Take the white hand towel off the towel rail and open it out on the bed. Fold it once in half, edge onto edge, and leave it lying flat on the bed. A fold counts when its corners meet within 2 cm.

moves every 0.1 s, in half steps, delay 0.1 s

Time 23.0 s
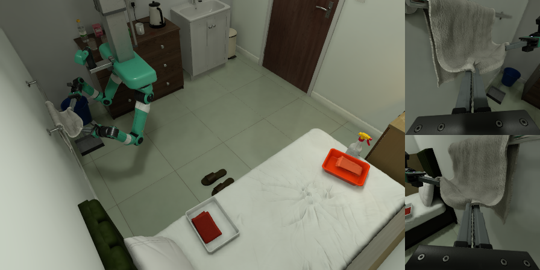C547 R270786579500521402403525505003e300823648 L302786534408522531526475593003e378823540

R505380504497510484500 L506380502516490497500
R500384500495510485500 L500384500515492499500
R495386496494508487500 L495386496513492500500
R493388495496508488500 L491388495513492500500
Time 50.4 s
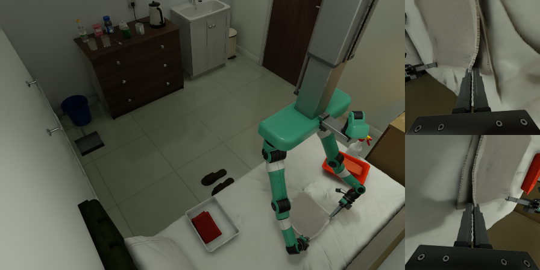C547 R651902399560567544543427553003e598823416 L697902432440567457564573525003e697825490

hold
hold
R500500500500500500515 L500500500500500500515
hold
hold
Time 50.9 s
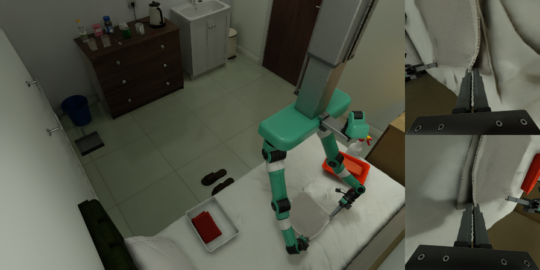C547 R651902399560567544543427553007e598824416 L697902432440567457564573525017e697826491

hold
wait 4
R498500499 L502500501
R493498495 L507498505
R486498491 L514496509
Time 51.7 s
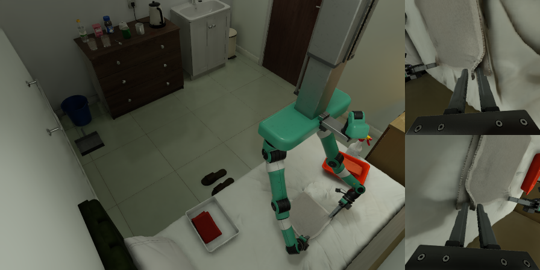C547 R650902399560567544543427553018e598824416 L697902432440567457564573525018e697825491

R480494484 L522494515
R475492482 L527492519
R472486479 L529488519
R471482481 L527482520
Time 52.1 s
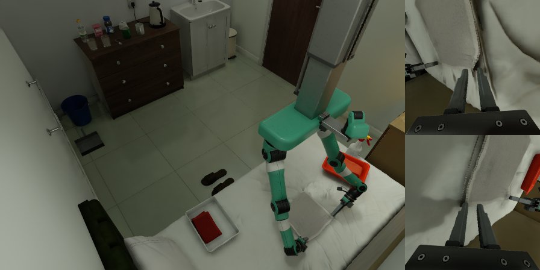C547 R646901396560567543543427553018e596822414 L701901435440567457564573525018e700825492

R473474481 L525474518
R478468485500500500540 L522468516500500500540
R483460489500500500540 L516460514500498500540
R486454493498502499540 L512454513501498498540
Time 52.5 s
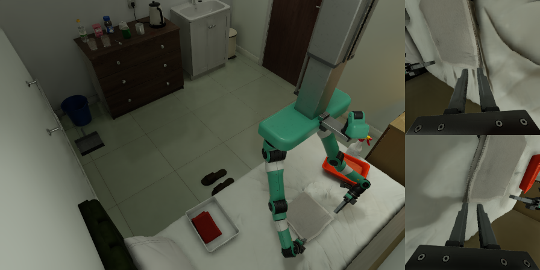C547 R642895392560567543543427553027e594824416 L706895438440567456564573525024e699826495

R484446496498504499533 L509444512499496497536
R485438499496504500500 L506436513500496496500
R487428501494506500500 L501428513498494495500
R488420504492508499500 L501420513496492494500
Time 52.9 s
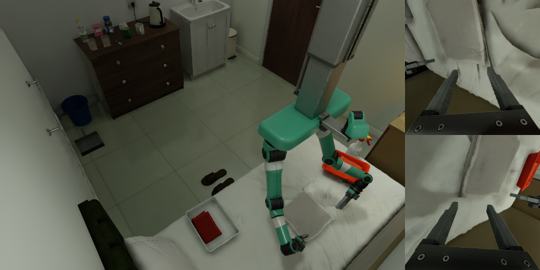C547 R640885392561569540545429554060e591829424 L707884441444569455565571526060e693830500

R487412506488514493500 L498412512494490493500
R488416509487518489500 L495416513491490495500
R493442508489514490500 L495444509
hold
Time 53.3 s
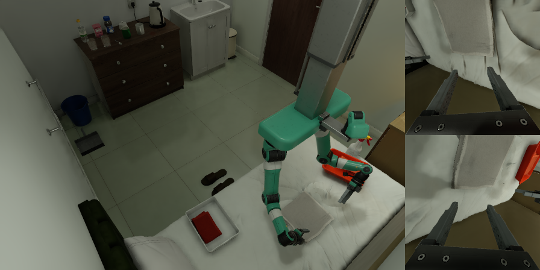C547 R637871393567569528548431555060e588833433 L706871443449569449567569528060e687833504

hold
hold
L500500500500500500500
hold
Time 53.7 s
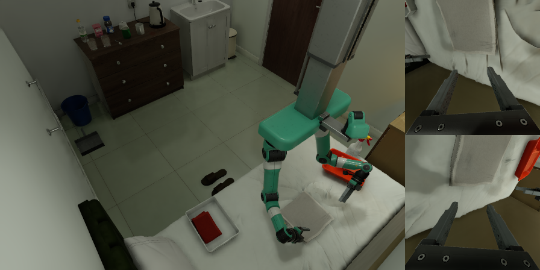C547 R637870393568568527547431555060e588833434 L707870443449569449566570527060e687833504

hold
hold
hold
hold
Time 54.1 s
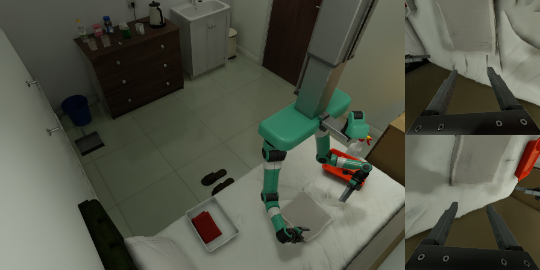C547 R637870393568568528547431555060e588833434 L707870443449569449567569527060e687833504

hold
hold
hold
hold
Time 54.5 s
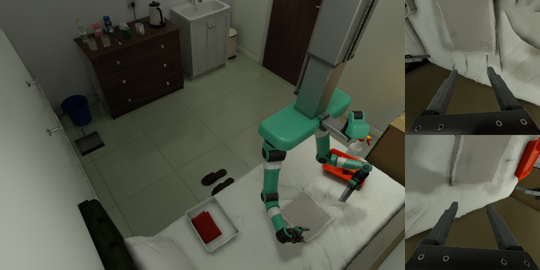C547 R637870393568568528547431555060e588833434 L706870443449569449567569527060e687833504

done
